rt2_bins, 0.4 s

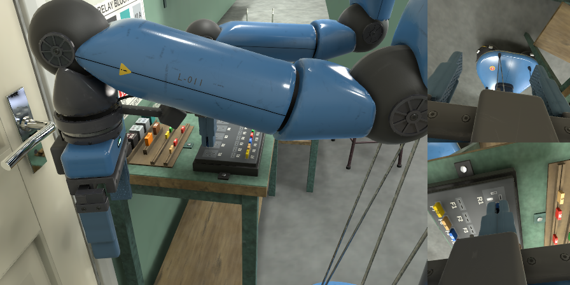R 429 -187 884, 1 -1 -100, 97 -26 1, 4. L 558 172 988, 0 0 -100, 0 -100 0, 94. Base. Camera 438 538 1303, -2 -86 -51, -100 5 -4

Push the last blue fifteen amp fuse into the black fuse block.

0 92 143 123 128 128 128 255 128 128 128 128 128 128 0 128 128 128
